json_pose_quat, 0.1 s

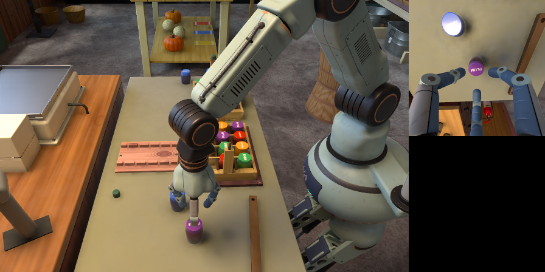R 434 225 113, 0 0 -100, -85 53 0, 49, tips 0 -33 146, 28 16 146, -28 16 146. Base. Camera 436 700 715, -4 -78 -63, -100 4 1
{"arm": {"position": [0.434, 0.225, 0.113], "rotation": [0.002, 0.485, -0.875, 0.001], "gripper": 0.049, "thumb": [0.000, -0.033, 0.146], "index": [0.028, 0.016, 0.146], "middle": [-0.028, 0.016, 0.146]}, "base": [0.000, 0.000, 0.000]}

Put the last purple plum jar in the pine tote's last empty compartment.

{"arm": {"position": [0.436, 0.227, 0.087], "rotation": [-0.002, 0.489, -0.872, 0.001]}}
